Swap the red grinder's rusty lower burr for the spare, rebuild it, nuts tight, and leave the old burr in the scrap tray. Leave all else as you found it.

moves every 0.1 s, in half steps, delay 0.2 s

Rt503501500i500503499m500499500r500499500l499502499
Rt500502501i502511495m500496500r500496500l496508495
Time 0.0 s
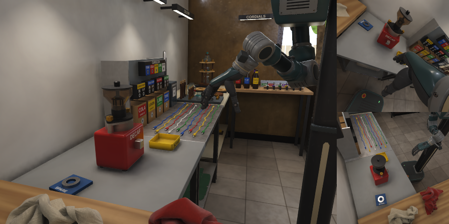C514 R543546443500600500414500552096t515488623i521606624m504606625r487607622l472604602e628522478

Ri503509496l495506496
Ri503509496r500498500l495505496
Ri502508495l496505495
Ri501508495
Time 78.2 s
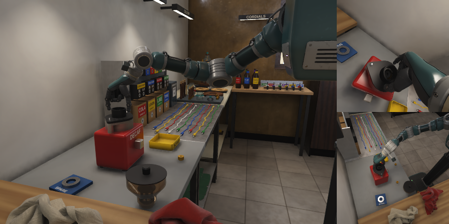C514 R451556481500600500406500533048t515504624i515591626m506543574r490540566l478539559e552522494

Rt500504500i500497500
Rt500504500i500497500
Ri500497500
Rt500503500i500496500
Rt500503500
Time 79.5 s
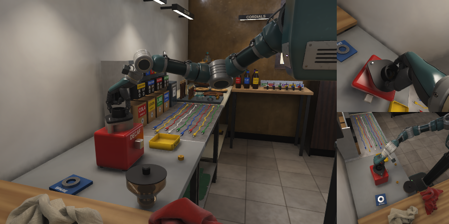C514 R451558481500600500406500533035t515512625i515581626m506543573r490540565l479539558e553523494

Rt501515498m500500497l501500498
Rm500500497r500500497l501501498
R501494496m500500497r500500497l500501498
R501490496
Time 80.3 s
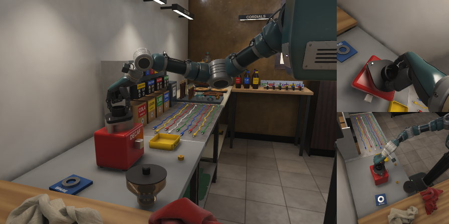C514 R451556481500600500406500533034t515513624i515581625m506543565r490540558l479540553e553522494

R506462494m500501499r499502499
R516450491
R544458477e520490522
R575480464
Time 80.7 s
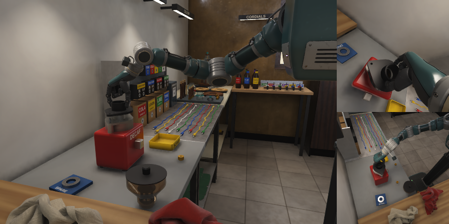C514 R452548480500600500406500533034t515513624i515580625m507545563r490542556l478541551e552520496

R593510457
R591532455
R589548456
R584556457
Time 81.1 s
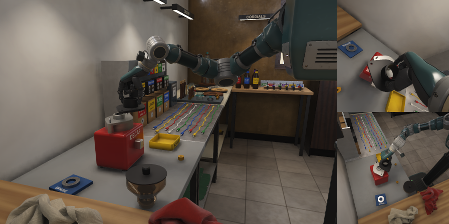C514 R467547473500600500406500533034t515513624i515580625m507545563r490542556l478541551e560521500

R579564459
R574572464
R565580469e559522501
R556588472e554522497
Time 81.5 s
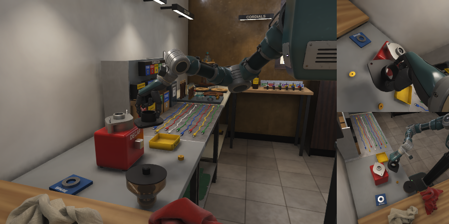C514 R485562464500600500406500533034t515513624i515580625m507545563r490542556l478541551e576530501

R546594477e547524491
R536600481e541528484
R526602486e534526482
R519600487e526526479
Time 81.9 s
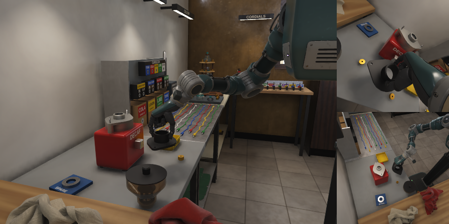C514 R496581459500600500405500533034t515513624i515580625m507545563r490542556l478541551e587535499

R511586491e518522479
R506570496e510518482
R503550499
R503532499
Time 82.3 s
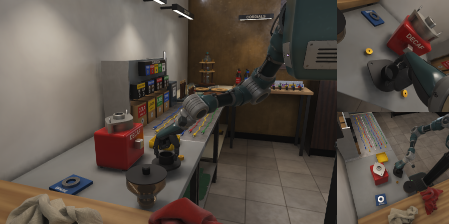C514 R498600458501600500405501533034t515513624i515580625m507545563r490542556l478541551e590540495

R501514498
R501504498
hold
hold
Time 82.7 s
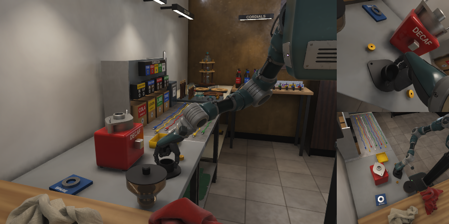C514 R498604458500600500405500533034t515513624i515580625m507545563r490542556l478541551e591541494

R501500498502500501500t500507499i501492499
R501498498t500499500i500499500
R501496496i500501500
R501492498t500499500i500502500
R501478498t500499500i500502500
R501460498t500498500i500503500
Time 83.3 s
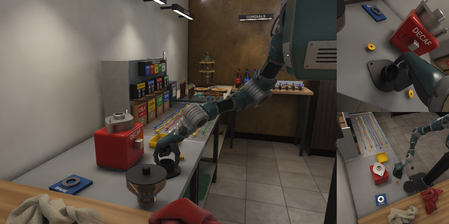C514 R498604458500600500405500532037t515511624i515582625m507545563r490542556l478541551e591541494

R501444498t500495500i500505500m500499504r500500503l500500502
R498434499m500498507r500499504l500499503
R490418503m500498507r500497504l501498506e482474523
R481406506m499500506r500499505e471470524
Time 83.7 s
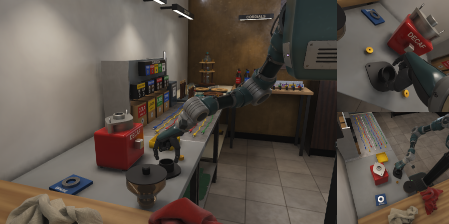C514 R498597458500600500405500533041t515509624i514585625m507544564r490542557l478541551e591540495

R468404513m499501504r500500504l500500503
R459408516m500501503r500501503l500500502
R449414521r500500502l500500502
R443422525m500500501r500500502
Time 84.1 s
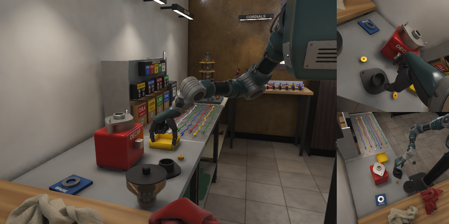C514 R493577460500600501405500533045t515506624i515588625m506543573r490541563l478540557e583533500

R435430531
R428436533r500500501
R423444533
R423448535e441468495
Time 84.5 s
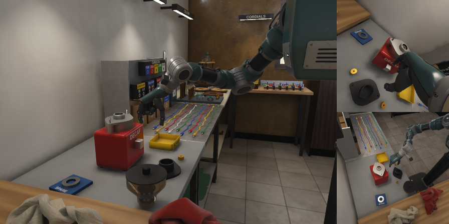C514 R480561467500600500405500533045t515506624i515588625m506543574r490541565l478539559e571528500

R420454536e439466492
R418460538
R423478535
R435496531
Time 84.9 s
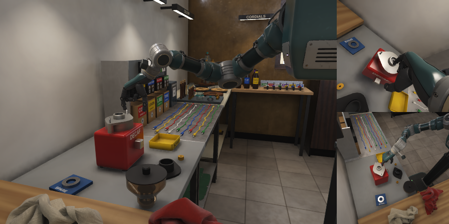C514 R465552474500600500405500533045t515506624i515588625m506543574r490540566l478539559e561523499

R458516518
R481524506
R497518501
R503506499
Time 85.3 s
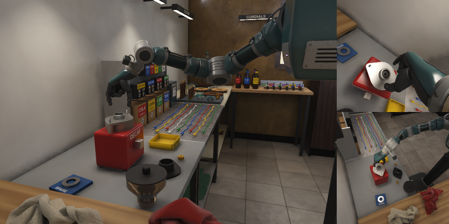C514 R451551481501600500405500533045t515506624i515588625m506543574r490540566l478539559e552520495

R503500499500500500500
hold
hold
R501498496
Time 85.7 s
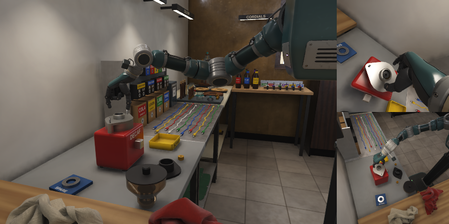C514 R451553481500600500405500533045t515506624i515588625m506543574r490540566l478539559e552520495

hold
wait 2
R501518496t500505500i500495500
R502536494499500502500
R502542494t500505500i500495500
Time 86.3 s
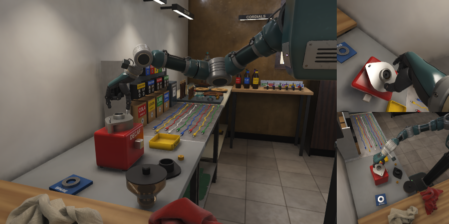C514 R450554481500600500405500533043t515507624i515587625m506543574r490540566l478539559e552521495

R504532495t500504500i500495500
R501518496t500504500i500495500
Ri500495500
Rt500504500i500495500
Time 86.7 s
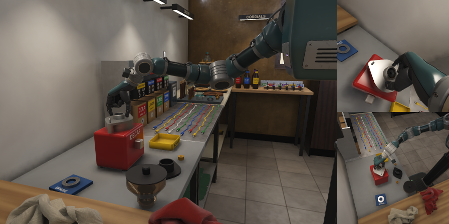C514 R451561480500600500405500533034t515513624i515580625m506543574r490540566l478539559e554524493

Rt500504500i500495500
Rt500504500i500495500
Rt500504500i500498500
Rt500504500i501500500
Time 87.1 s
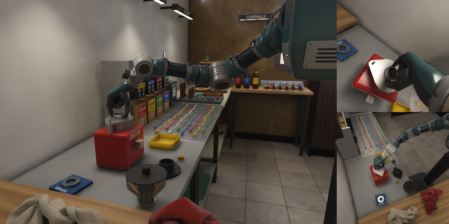C514 R450561480500600500405500533027t515517624i515575626m506543574r490540566l478539559e554524493

Ri501495499
Rt501509499i501488498m500500498r500500498l501500498
Rt502515497i502482496m500500497r500500497
Rt502516497i502482496m500500497l501500497
R503498497t501517497i502482496m500500497r500500497
Rm500500497r500500497l500500498
Rm500500497l500500498
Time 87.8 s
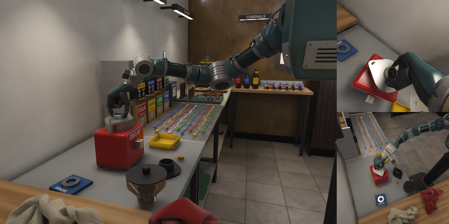C514 R451561480500600500405500533024t515519624i515573625m506543570r490540562l479540556e554524493

Rm500500497r500500497l500501498
R503494497
R503490497m500500497r500501497l500501498
R501482498
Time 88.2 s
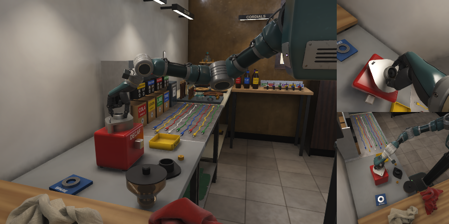C514 R451561480500600500405500533024t515519624i515574625m506543567r490540559l479540554e554524493

R501476496
R501474496m500501498r500501498l500501498
R503478497
R503476497
